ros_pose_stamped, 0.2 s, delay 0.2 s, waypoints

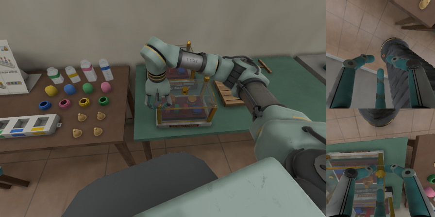R 460 -139 173, 0 -1 -100, 76 65 -1, 23, tips 0 -19 146, 16 9 146, -19 10 147. L 299 345 273, 0 0 -100, 67 -74 0, 34, tips 0 25 146, 21 -13 147, -22 -13 147. Base. Camera 93 -25 638, 58 -21 -79, -34 -94 0
right_pose: {position: {x: 0.4601, y: -0.1393, z: 0.1729}, orientation: {x: 0.421, y: 0.907, z: -0.003, w: 0.000}}
right_gripper: {position: 0.0233}
right_thumb: {thumb_x: 0.0000, thumb_y: -0.0190, thumb_z: 0.1458}
right_index: {index_x: 0.0161, index_y: 0.0093, index_z: 0.1461}
right_middle: {middle_x: -0.0191, middle_y: 0.0097, middle_z: 0.1468}
left_pose: {position: {x: 0.2986, y: 0.3446, z: 0.2725}, orientation: {x: 0.933, y: 0.361, z: 0.000, w: 0.002}}
left_gripper: {position: 0.0342}
left_thumb: {thumb_x: 0.0000, thumb_y: 0.0252, thumb_z: 0.1463}
left_index: {index_x: 0.0215, index_y: -0.0126, index_z: 0.1468}
left_middle: {middle_x: -0.0218, middle_y: -0.0129, middle_z: 0.1467}
base: {forward: 0.0000, left: 0.0000, turn_left: 0.000}

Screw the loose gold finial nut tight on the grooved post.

right_pose: {position: {x: 0.4604, y: -0.1387, z: 0.1728}, orientation: {x: 0.420, y: 0.908, z: -0.003, w: 0.002}}
right_gripper: {position: 0.0317}
right_thumb: {thumb_x: 0.0000, thumb_y: -0.0236, thumb_z: 0.1459}
right_index: {index_x: 0.0202, index_y: 0.0120, index_z: 0.1461}
right_middle: {middle_x: -0.0214, middle_y: 0.0117, middle_z: 0.1463}
left_pose: {position: {x: 0.2985, y: 0.3439, z: 0.2725}, orientation: {x: 0.933, y: 0.361, z: 0.000, w: 0.001}}
left_thumb: {thumb_x: 0.0000, thumb_y: 0.0253, thumb_z: 0.1462}
left_index: {index_x: 0.0214, index_y: -0.0126, index_z: 0.1469}
left_middle: {middle_x: -0.0217, middle_y: -0.0129, middle_z: 0.1467}
base: {forward: 0.0002, left: 0.0006, turn_left: -0.001}
